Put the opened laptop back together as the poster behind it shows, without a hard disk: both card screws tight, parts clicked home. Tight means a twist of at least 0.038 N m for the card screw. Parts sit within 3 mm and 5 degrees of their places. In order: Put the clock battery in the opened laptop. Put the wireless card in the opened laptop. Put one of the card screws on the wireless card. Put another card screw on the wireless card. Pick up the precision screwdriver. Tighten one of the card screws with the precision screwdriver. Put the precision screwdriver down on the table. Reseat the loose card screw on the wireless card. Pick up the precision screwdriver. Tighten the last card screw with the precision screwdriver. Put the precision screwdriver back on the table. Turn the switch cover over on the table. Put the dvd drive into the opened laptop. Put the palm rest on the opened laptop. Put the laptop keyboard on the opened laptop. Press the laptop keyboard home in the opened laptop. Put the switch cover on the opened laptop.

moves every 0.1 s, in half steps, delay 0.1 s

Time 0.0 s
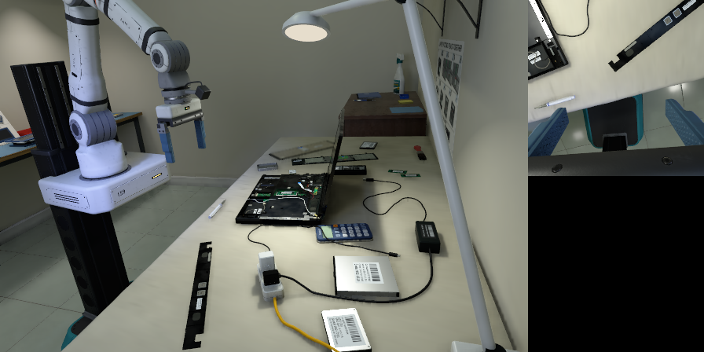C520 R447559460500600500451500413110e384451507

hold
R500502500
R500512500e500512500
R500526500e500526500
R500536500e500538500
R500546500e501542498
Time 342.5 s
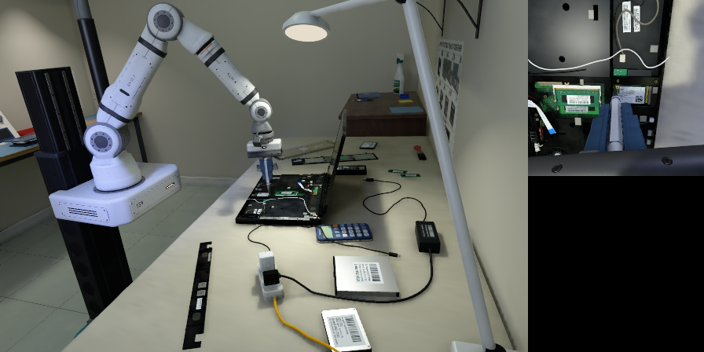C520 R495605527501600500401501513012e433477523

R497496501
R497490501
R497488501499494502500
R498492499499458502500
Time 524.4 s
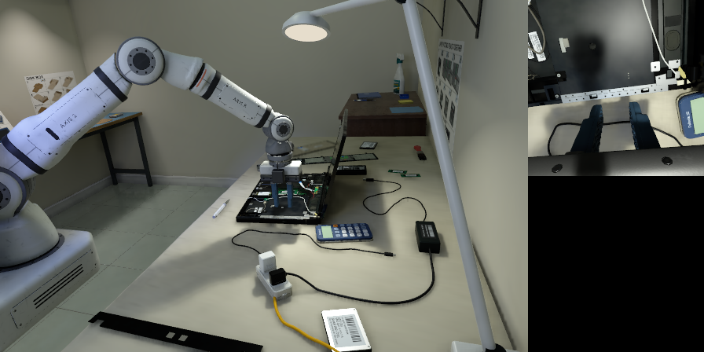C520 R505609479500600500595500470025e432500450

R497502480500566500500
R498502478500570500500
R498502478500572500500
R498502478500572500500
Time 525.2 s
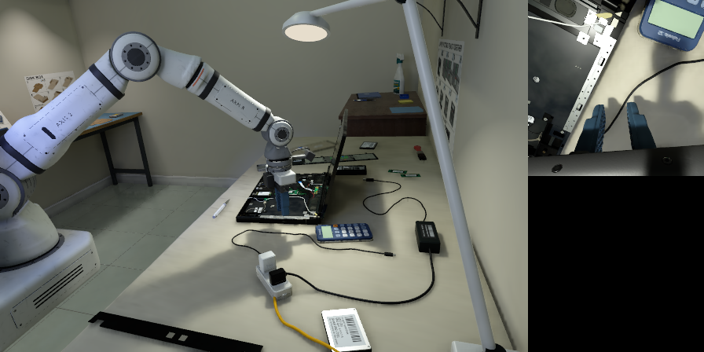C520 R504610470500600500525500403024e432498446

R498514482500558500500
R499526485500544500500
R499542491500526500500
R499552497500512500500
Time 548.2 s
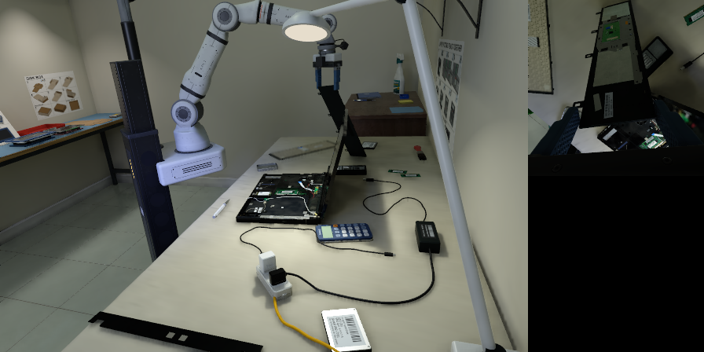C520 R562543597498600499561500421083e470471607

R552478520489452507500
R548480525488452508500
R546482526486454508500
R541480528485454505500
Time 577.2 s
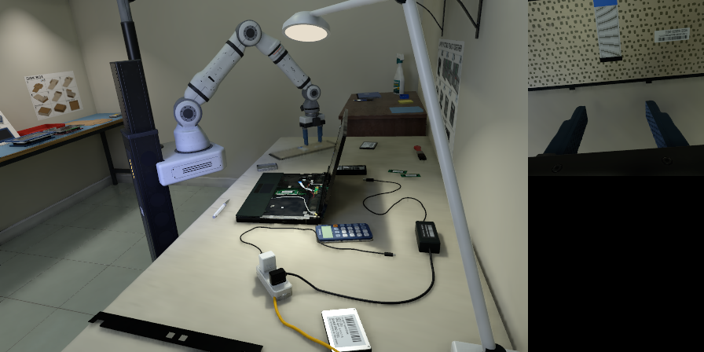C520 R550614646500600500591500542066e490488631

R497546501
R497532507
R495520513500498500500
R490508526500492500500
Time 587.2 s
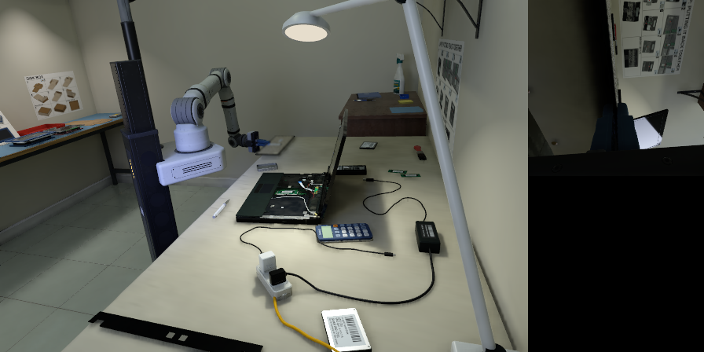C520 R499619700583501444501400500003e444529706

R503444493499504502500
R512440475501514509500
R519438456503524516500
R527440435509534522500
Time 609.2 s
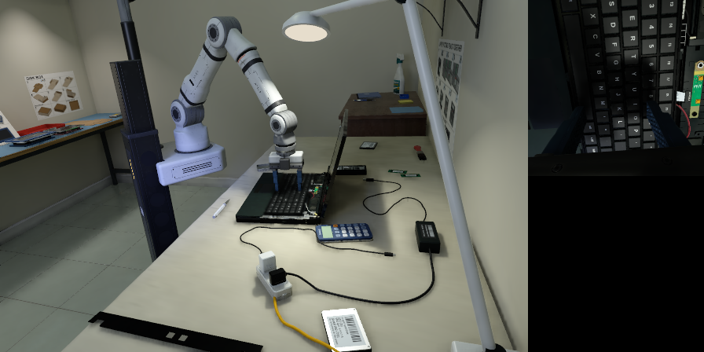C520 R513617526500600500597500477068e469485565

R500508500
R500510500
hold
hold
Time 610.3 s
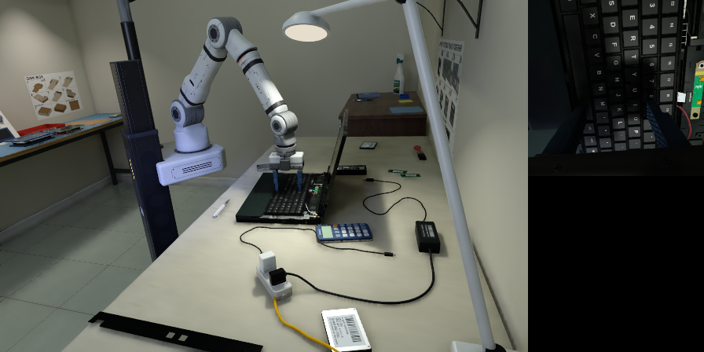C520 R513617526500600500597500477068e470486565

R500498500
R500502500
hold
R500502500
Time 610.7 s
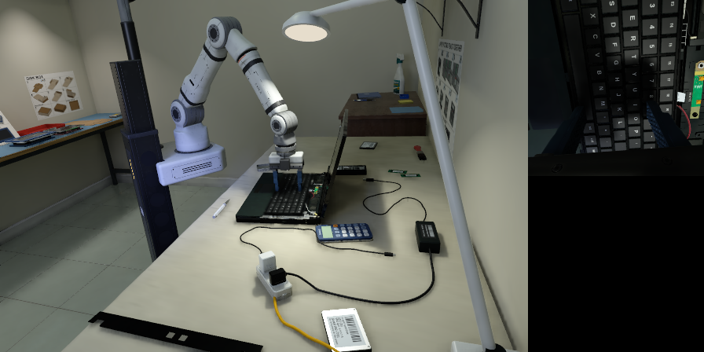C520 R513617526500600500597500477068e470486565

R503502499
R504502500
hold
hold
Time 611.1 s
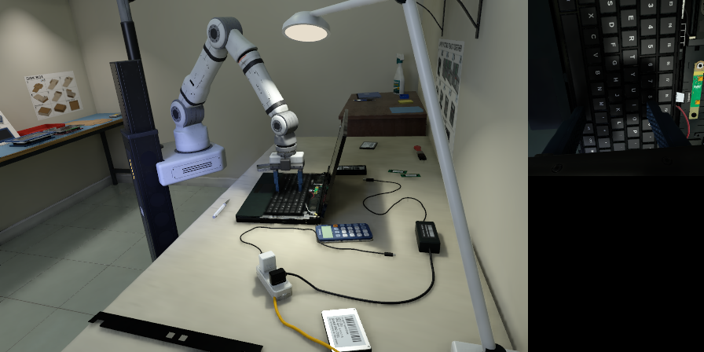C520 R513617526500600500597500477068e470486565

hold
R502494501
R502488501
R507482509
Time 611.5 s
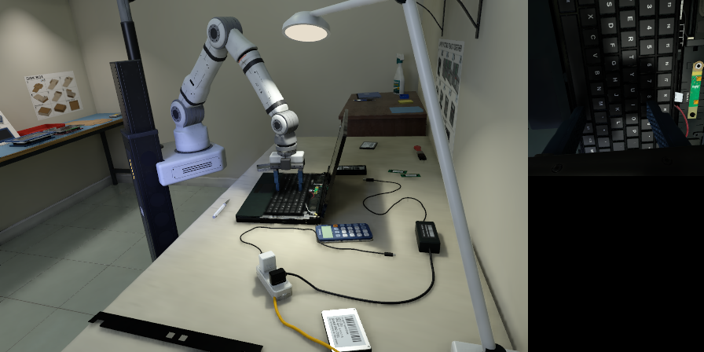C520 R513616526500600500597500477068e470486565

R512480519
R517482528500502500500
R517486528
R511492517
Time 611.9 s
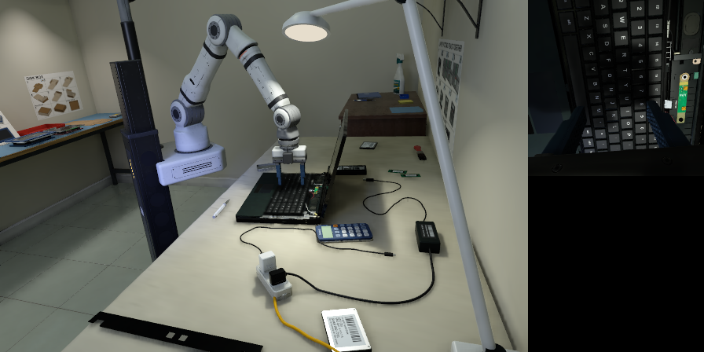C520 R516613531500600500597500477068e470483568

hold
hold
hold
R497490501
R495478502500500500486
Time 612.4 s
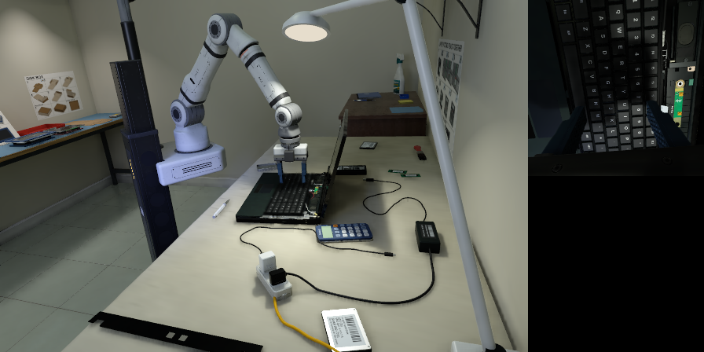C520 R517612532500600500597500477068e470483569

R490458503
R486444503
R483436504
R483438504
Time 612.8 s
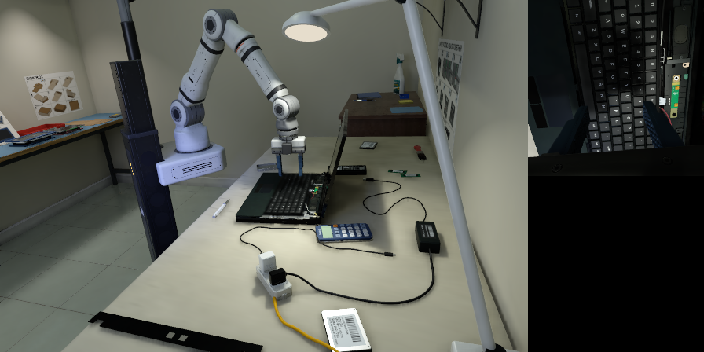C520 R515602532500600500597500476054e464476574

R489452502
R491470501
R496488500
hold
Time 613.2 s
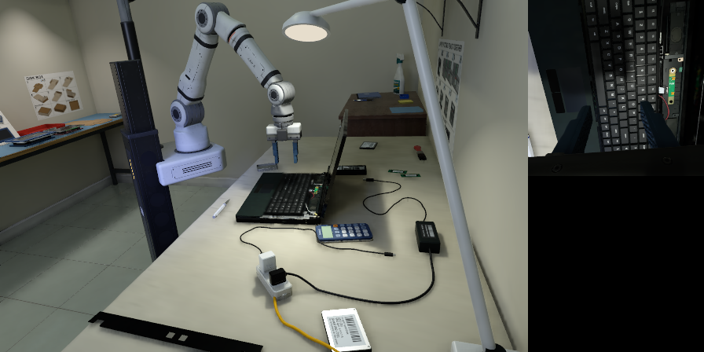C520 R512594533500600500597500477054e460472577

R500500500
hold
hold
B497500500
B491500500
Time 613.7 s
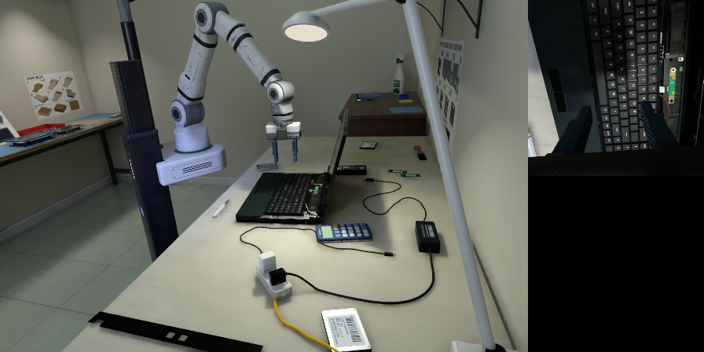C520 R512593533500600500597500476054e459472577

B484500500
B478500500
B472500500
B466500500
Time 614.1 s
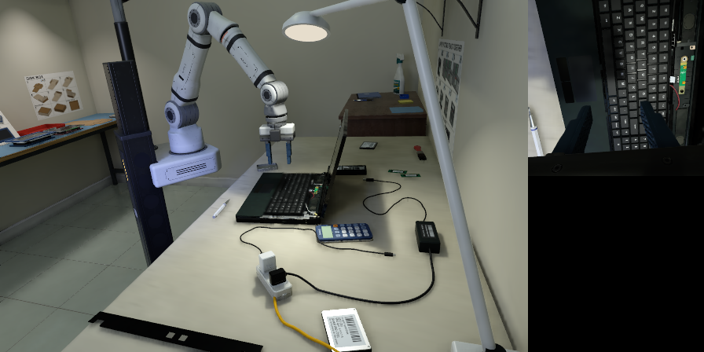C520 R505593529500600500597500476054e454472574

B460500500
B455500500
B451500501
B448500501
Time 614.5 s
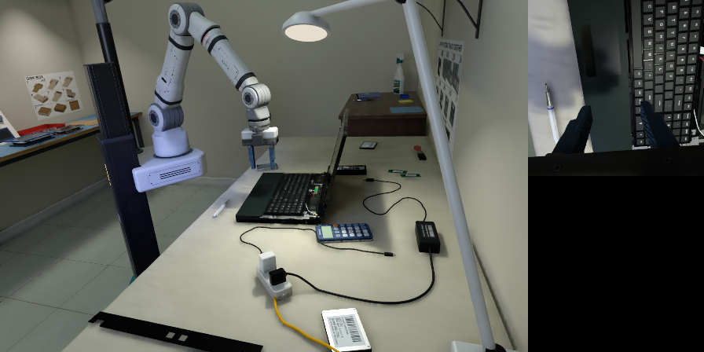C520 R488593519500600500597500476054e435472563

B446500501
B444500501
B443500501
B442500501
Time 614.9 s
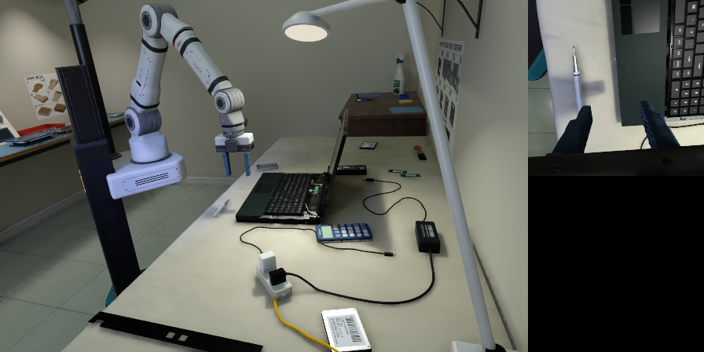C520 R470593508500600500597500476054e420472554

B443500501
B445500501
B447500501
B450500501
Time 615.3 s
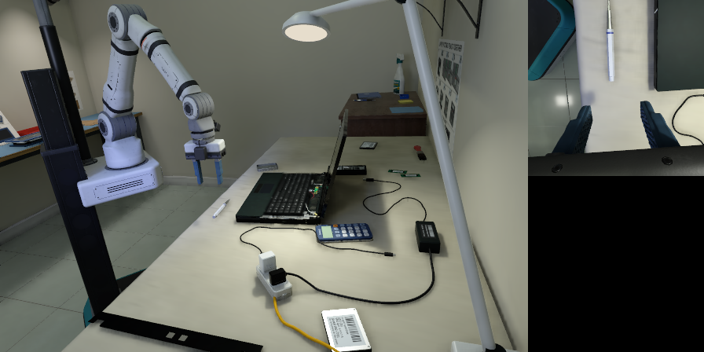C520 R449593496500600500597500477054e399472542

B454500501
B459500502
B464499502
B469499502
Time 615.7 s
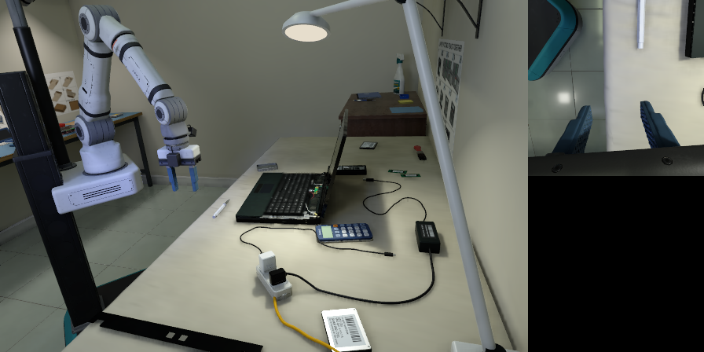C520 R433593486500600500597500477054e382472532

B475499501
B482499500
B489499500
hold
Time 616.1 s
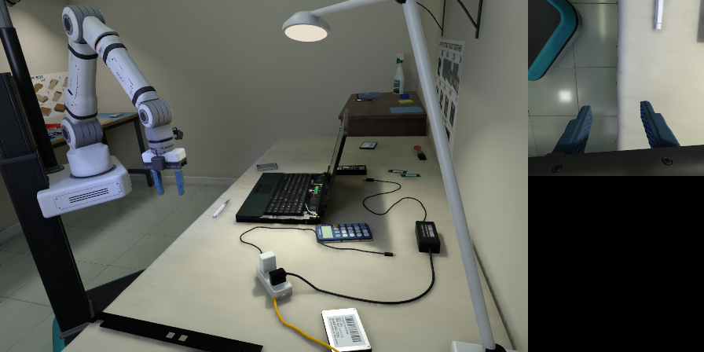C520 R424593482500600500597500477054e372472526

B500499495
B504499487
B508499476
B511499463
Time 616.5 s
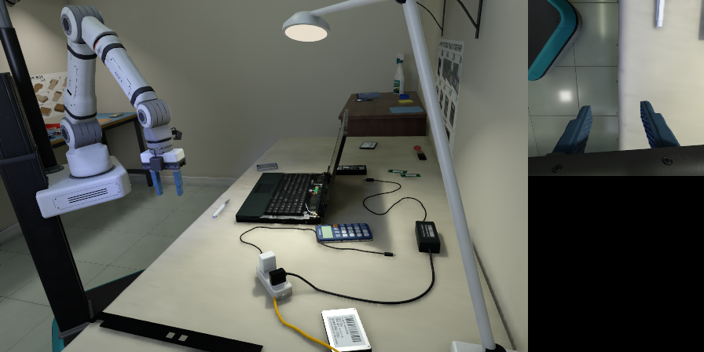C520 R424593481500600500597500476054e372472526

R501500498 B514499451
R499500497500502500500 B517498441
R501500498 B519498431
R500500500 B521498422
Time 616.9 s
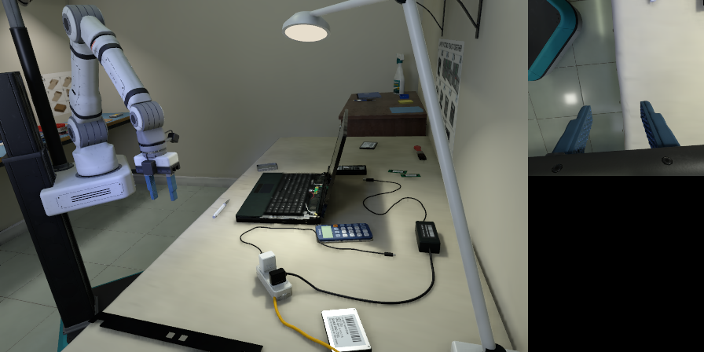C520 R422593473500600500594500465054e374472523

B524497412
R499500497 B527496405
B527498402
B527497395
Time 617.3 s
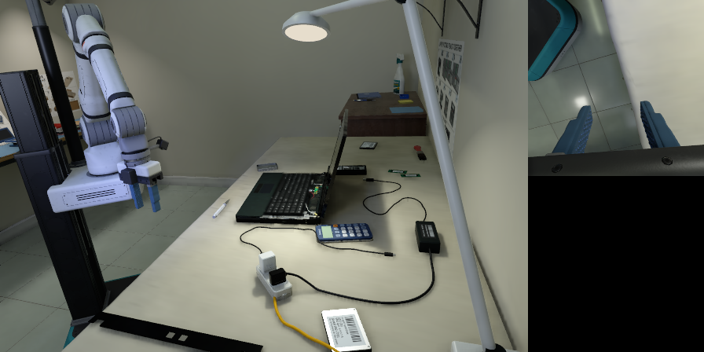C520 R413593458500600500585500448054e376472517

B529495393
B527496393
R497498503 B527495389
B530491393
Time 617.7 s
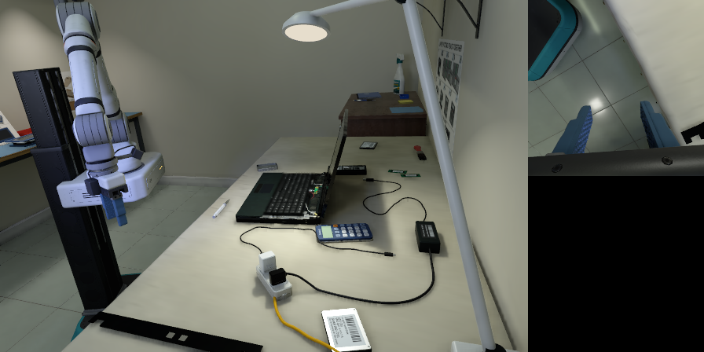C520 R397593444500600500570500428054e376472510

B528493400
B524496409
B526491417
B524491426
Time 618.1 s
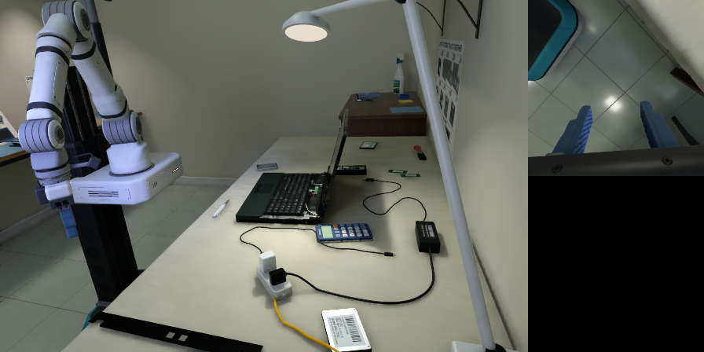C520 R374592432500600499547499412054e373472501

R504504500 B518496438
B517493443
B516490452
B513493457
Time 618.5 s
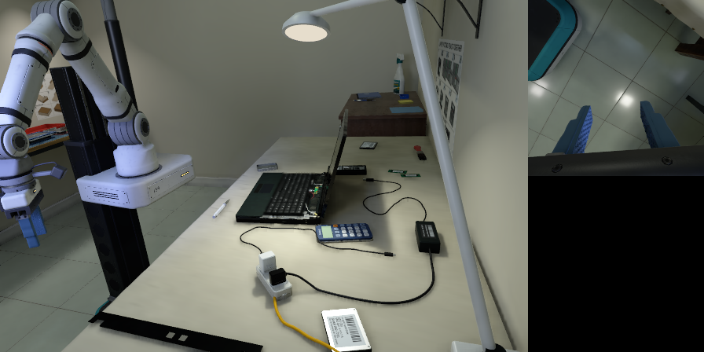C520 R359594425500600501529501404054e370472494

B512492460
R501500498 B510491469
B506492477
R500496504 B503491485
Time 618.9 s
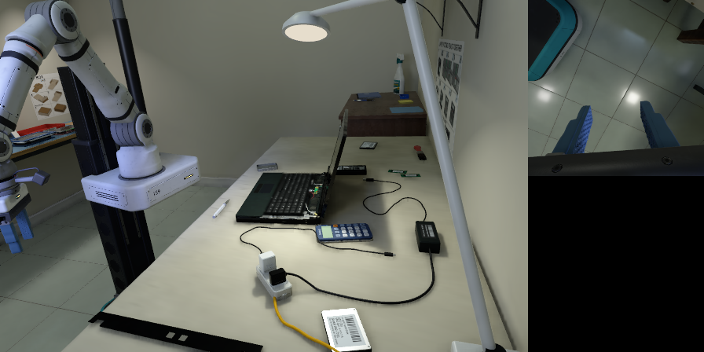C520 R352594425500600500521500402054e368472492

R502498501
hold
hold
hold
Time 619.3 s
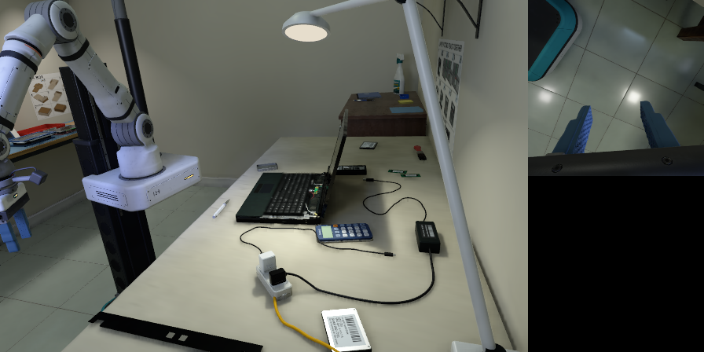C520 R351593426500600500520500402054e368472492

hold
hold
R513500494500502500500 B500500500
R528500487500504500500
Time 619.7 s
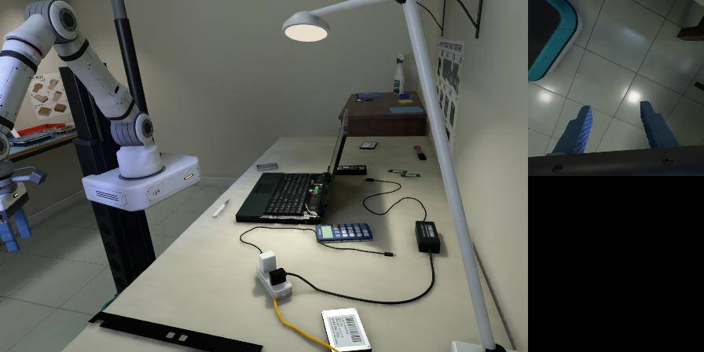C520 R351593426500600500520500402054e368472492

R552502475500508500500
R576504462500512500500
R594506454500514500500
R599508452500516500500
